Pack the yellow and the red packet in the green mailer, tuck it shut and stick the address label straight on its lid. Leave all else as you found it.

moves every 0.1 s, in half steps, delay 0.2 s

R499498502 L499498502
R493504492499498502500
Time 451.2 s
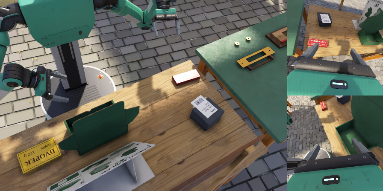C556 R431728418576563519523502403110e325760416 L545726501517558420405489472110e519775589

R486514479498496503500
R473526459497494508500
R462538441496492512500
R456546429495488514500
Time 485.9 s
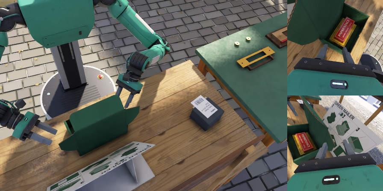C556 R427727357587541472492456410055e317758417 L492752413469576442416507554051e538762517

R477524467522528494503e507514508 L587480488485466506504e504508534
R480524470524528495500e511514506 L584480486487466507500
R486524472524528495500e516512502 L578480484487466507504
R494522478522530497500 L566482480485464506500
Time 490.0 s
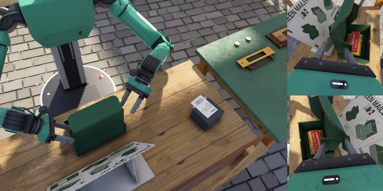C556 R443737369581558509535464413064e333753409 L494738397453558434442536573064e541753510

R510496510486468502500 L487496497494532488500
R510496510486466502500 L487494497493532487500
R509496512486466502500 L487494497493532487500
R509496512489470501500 L487496497494530488500
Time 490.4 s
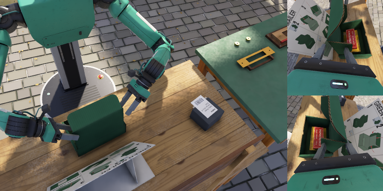C556 R445737370576561522555456429064e339749406 L491737396443561445466544583064e541750505

R508496509492476501500e532490492 L488498499494524491500
R505496506492484501500e526494495 L493496500496516495500
R502498504494492501500e514496498 L494498501500508497500
R500498503
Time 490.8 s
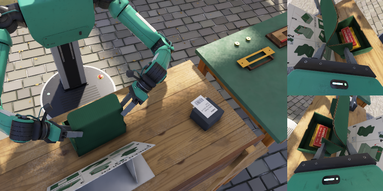C556 R447736372570564532569451446064e344747404 L489737395438564455488549586064e539747500

hold
hold
hold
R490502507500498500497 L489500504498498499500
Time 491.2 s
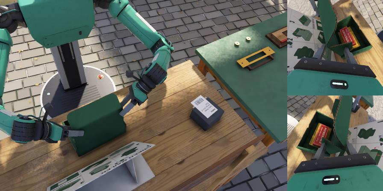C556 R447736372569564533570451449064e345746404 L489737395437565457490549587064e539747500

R479506514500494500495 L478504509500496500497
R476514522 L471510515500494500500
R478520529 L471514521500496500497e493524512
R480526530500500500497 L477520527
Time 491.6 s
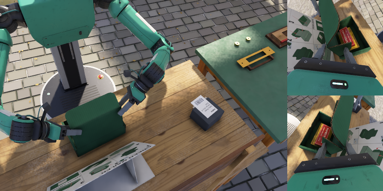C556 R444738374568564535572451451060e341748405 L485738397439565455488549586062e539748501

R481530525500500500493 L481526531499498502496
R480534523 L486532532
R479534521 L488534531500500500500
R478534519 L491534528
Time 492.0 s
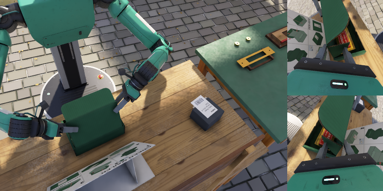C556 R439744380569564534571450450054e335753409 L481744403439564454487550586056e539754507

R479534517502498501497 L494536528500500500497
R478536516 L495538529
R479534514 L497538528
R484526511 L497530523
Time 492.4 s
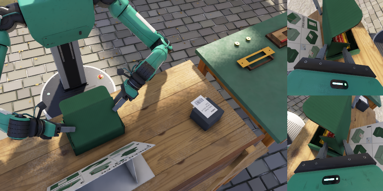C556 R435751383568564535572451450051e329757413 L480752409439564454487550586053e540758515

R490518507 L499522517
L500514510
R498500503
hold
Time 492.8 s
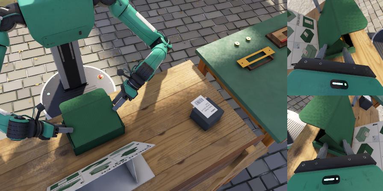C556 R432756384568564535572451451051e326759415 L479757412439564453487550586053e540760519

hold
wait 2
R503498502
hold
hold
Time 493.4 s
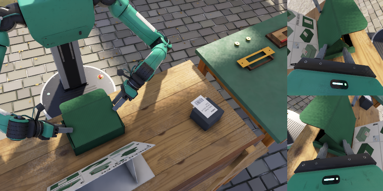C556 R432756385568564535572451451051e326759415 L479757412439564453487550586053e540760519

hold
R492482497498504499503 L507484498501504498500
R484462488498510499507 L517468491501508498506
R484440475500512500500 L533466477500508500500
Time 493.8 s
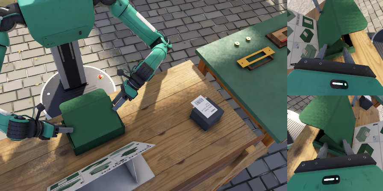C556 R432756384568564535572451450051e325758415 L479757412439564454488550586053e540760519

R488424466502514501500 L544482466502506501506
R497410475502522501500e512466474 L544520453502508501500
R504400491502528501497 L536556447502512501505
R518402509500534500500 L526576449502514501500
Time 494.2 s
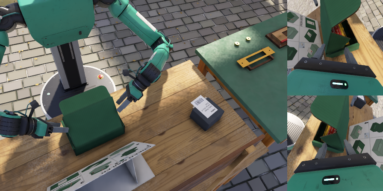C556 R430739378572565526565452441058e325752411 L489754405436565459493549587065e540756512

R535414524500536500500 L521578456500514500500
R554440541500536500500 L507566470500510500500
R570462556501536498500 L498548483500506500500
R579480565501532498500e559504489 L496526495
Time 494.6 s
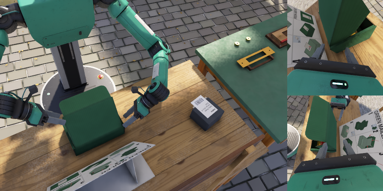C556 R435723381575565509550453428055e329745406 L493769395431564466502548588070e535758504

R580492566501530498497e572508492 L500506500500500500500
R580496566501530498497e576506493
R575496563500528497500e580502494
R559496551498522499500 L499498502
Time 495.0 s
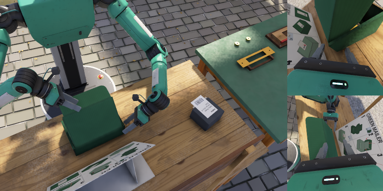C556 R454719397575565489528453416052e343745404 L493774394430564468503547588070e533759503

R540498536500516500500
R518498519
hold
hold
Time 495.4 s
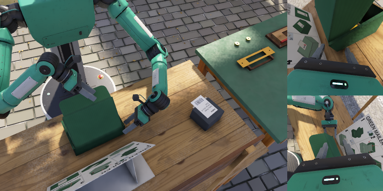C556 R464719405574565480517453413052e355745403 L493774394430564468503547588070e533759503

hold
R499498502
hold
hold
R497500500
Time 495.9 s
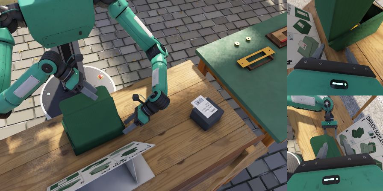C556 R464719405574565480518453413052e355745403 L493774394430564468503547588070e533759503

hold
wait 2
L492498507
R498500503 L486500509
R495512506 L484500511
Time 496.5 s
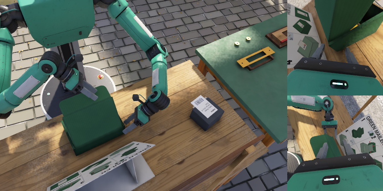C556 R464719404574565480518453413052e354745403 L492774394430564468503547588070e533759504

R494528511 L484500511
R492538514 L490500507500502500500
R491542516
R491544516
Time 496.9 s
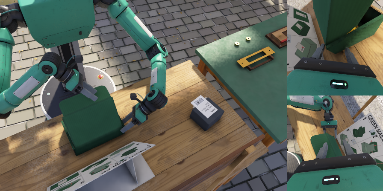C556 R463724406574564480518453413052e352748405 L489774396430564468503547588070e533760505

R491544516
R496546509
R498548503
R500550497
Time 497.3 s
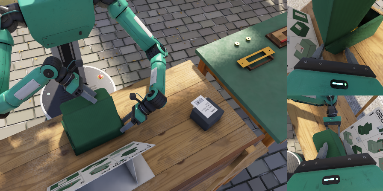C556 R461733409574564480517453413052e347754408 L489774396430564468504547588070e533760505

R504548491
R507548488
R506548489
R501548496e487528523
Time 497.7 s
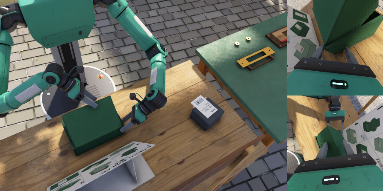C556 R462745408574565481518454413052e343759412 L489774396430564468504547588070e533760505

R496546505498502499503 L498498503
R491540516
R487532523503504500514
R486524525512512497500
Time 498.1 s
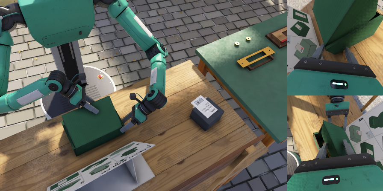C556 R462753408574564480517453413057e339765417 L489774396430564468504547588070e533760505

R487518523520518493512
R490518520523520493500
R489520517522520494500
R490524513517514498500
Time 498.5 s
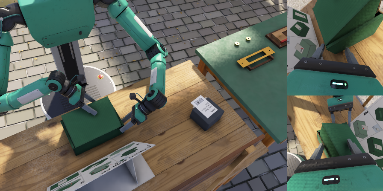C556 R459758413575563480507462408084e338771422 L489774396430564469504547588070e533760505

R494526508508506499500
R497528508
R498528506
R498522503
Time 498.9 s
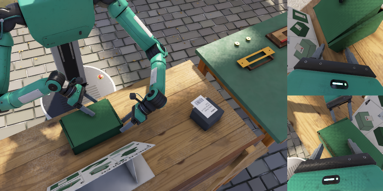C556 R458764415574564480499471404083e336775427 L489774396430564469504547588070e533760505

R498514503
hold
hold
hold
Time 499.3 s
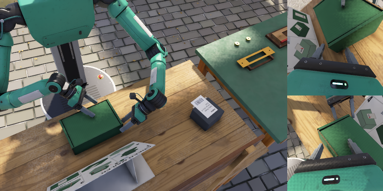C556 R457766416575563479499469405084e334776428 L489774396430564469504547588070e533760505

hold
R499494502 L518490503
R497472498508500503493 L540482508498498499496
R485444481511502509500 L561480519490488493500e524498538
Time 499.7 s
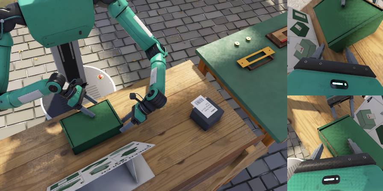C556 R457765416574564479499470405081e334775428 L492773396430564468504547588070e534760505

R468432466515502514493 L576482533483480489495
R463440444518502516500 L582484540479476489500
R463454424521502519493 L584486542477474487495
R467462414520502520500 L581488542478474486500
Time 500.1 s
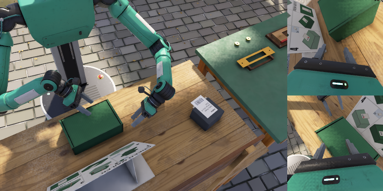C556 R451753405567573486500481402063e337766418 L509770403441564450495559581056e541759519

R470464411518502519493 L581488542478474486496
R470464411517502518500 L584486542477474485500
R469466418515502517493 L584484542477474487495
R476474436512502514500 L583484543477474487500
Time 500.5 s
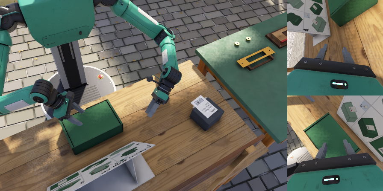C556 R446746388557582495501494400056e339753409 L525767411457560432488571569052e546758540

R484482455507502510493e519476485 L583484543478474486495
R491490478504502505500 L583484543478474486500
R496496495502502501493 L583484543475474486496e495492572
L584482544475474486500e492494570
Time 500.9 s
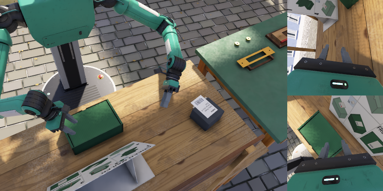C556 R442742378550587500500501400035e342747405 L546764422481548414484585551038e548755559

R497500500498500499493 L583482546478474486497e491490564
L583482546478474486500
R497498500500500500493 L583482546477474487500
L583484546477474487500
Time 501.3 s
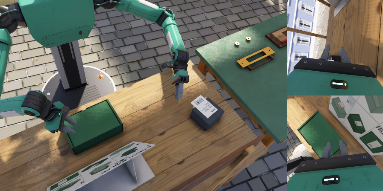C556 R442742377550586500499500400021e342747405 L565760432502533406485594532035e546752574

R499498502500500500493 L582484545478476486500
L562486537483480489500
R497498500500500500495 L541488526488486493500
L520494513492492497500
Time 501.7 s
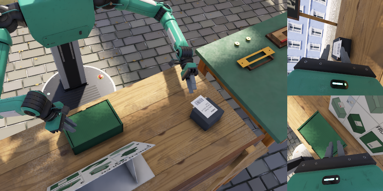C556 R442742378550586500499501400014e342747405 L579758440518519403489598517035e543753583

R497500500500500500497
hold
hold
hold
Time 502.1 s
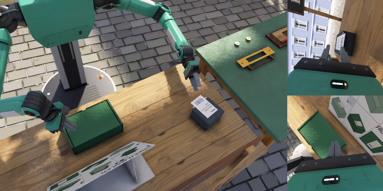C556 R442742377550587500499501400000e342747405 L582757441521515404490599514035e541754584

hold
R496498502 L497496500
L496496499
hold
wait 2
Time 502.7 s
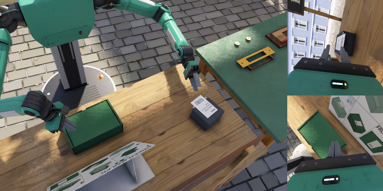C556 R442742378550587500499501400000e342747405 L582757441521516404490599514035e541755583

L496510495500500497500
L496526489498500496497
L497538480495500496500
L499540474494500495496
L502526471
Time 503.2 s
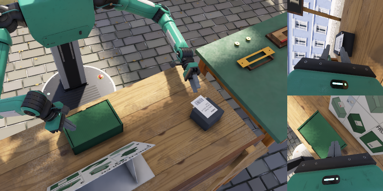C556 R442742378550587500499501400000e342747405 L581761439522514403492599513032e541756581

L503512470
L503504470
L502500474
L501498486
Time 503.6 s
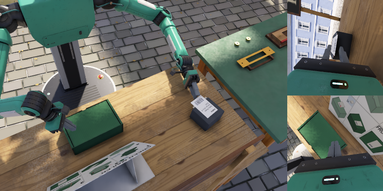C556 R442742378550587500499501400000e342747405 L582767432522511403494599510028e543757575

L498498496500500500497
L498498503500500500497
L498496503500500500493
hold
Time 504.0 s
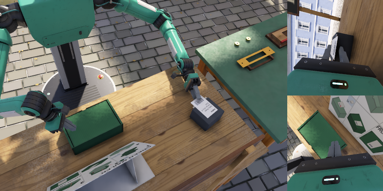C556 R442742378550587500499501400000e342747405 L583767429522511403494599510025e543758573

L497496500500500500493
hold
L497498500500500500495
hold
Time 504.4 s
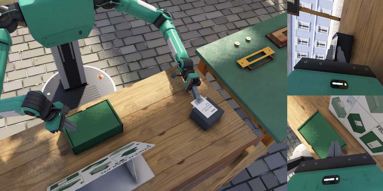C556 R442742378550587500499501400000e342747405 L583767430522512403494599510013e543758573

L497496500500500500497
hold
hold
hold
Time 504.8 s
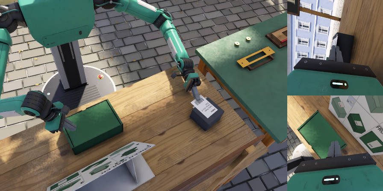C556 R442742378550586500499501400000e342747405 L583766429522511403494599510000e543758573

L498486503505500504500
L494466505508500506500
L482446504510500507500
L467440500511502509500
